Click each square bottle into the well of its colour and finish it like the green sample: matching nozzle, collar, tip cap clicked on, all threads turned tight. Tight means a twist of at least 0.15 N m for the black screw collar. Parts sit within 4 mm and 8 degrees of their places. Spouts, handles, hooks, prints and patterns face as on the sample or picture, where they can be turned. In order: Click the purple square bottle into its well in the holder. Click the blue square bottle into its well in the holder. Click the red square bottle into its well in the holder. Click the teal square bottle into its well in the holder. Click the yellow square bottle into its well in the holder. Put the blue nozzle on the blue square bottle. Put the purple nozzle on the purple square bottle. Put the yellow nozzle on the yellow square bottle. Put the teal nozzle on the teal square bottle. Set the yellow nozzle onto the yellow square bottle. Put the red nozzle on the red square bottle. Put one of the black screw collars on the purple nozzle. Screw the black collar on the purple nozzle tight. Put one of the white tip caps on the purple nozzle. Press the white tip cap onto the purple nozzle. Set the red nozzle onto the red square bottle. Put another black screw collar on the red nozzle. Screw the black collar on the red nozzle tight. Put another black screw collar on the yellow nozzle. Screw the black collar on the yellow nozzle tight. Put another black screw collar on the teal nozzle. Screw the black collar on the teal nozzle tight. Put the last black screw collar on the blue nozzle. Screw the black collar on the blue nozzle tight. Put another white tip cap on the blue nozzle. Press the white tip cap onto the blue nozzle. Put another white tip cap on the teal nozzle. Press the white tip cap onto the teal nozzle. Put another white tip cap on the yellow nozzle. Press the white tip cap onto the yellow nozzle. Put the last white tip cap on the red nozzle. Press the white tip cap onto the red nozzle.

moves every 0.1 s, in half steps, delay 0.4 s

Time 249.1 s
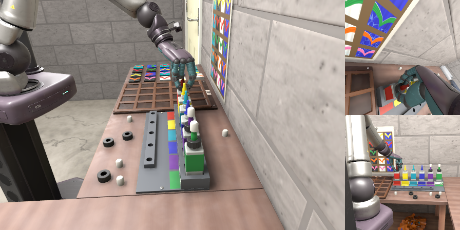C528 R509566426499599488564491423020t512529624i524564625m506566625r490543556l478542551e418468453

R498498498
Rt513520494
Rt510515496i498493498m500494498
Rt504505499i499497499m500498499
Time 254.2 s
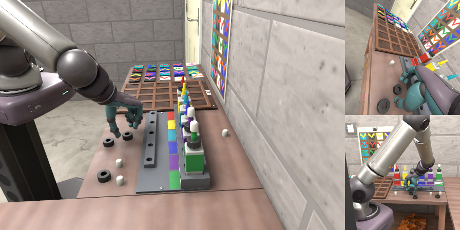C528 R467586395500600500558500582044t515517624i524577625m506576625r490540566l479539560e389475380

Ri500495500m500496500
Rt500503500i500495500m500496500
R498500500i500495500m500496500
Rt500503500i500495500m500496500
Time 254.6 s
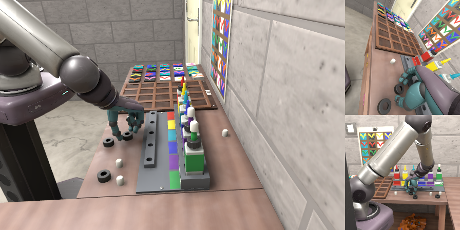C528 R467589395500600500558500582035t515521624i524571625m506572625r490540566l479539560e390477378

Rt500503501i500495500m500496501
R498500502t500498501i500499500m500496501
Rt500498500m500495500
Rm500494500
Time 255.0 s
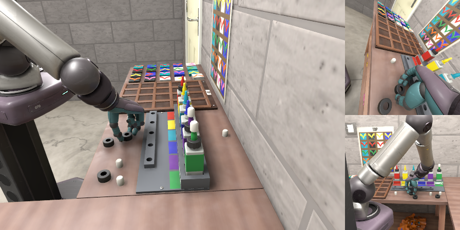C528 R467590395500600500558500582027t515524624i524565625m506567625r490540566l479539560e391478378

Rt500504500i499499500m500499500
R500494500t501509499i499497499m500499499r500500499l500500499
R508472504t501511498i499496499m500499498r500500497l500500497
R518444507500496500500m500496498
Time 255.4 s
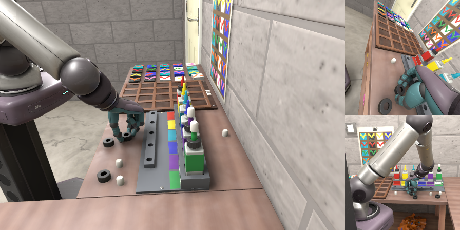C528 R467590395500600500558500582025t515522625i524563625m506562626r490540566l479539560e391478378

R539422516500494500500t500509498i499495499m500495498r500500497l501500497
R559412523500490500500t500510498i499494498m499494498r500500497
R574410530500488500500l501501498
R580412532500486500500r500500497l500500498
